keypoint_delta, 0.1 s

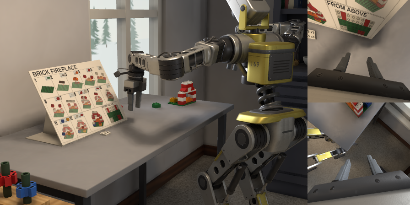R 423 296 2171, -22 97 -9, -37 0 93, 50. L -84 399 1691, -6 100 4, 48 -1 88, 50. Base. Camera 479, 0 22 98, 100 0 0

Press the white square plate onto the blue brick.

L473502453495499503496499502 B500500500
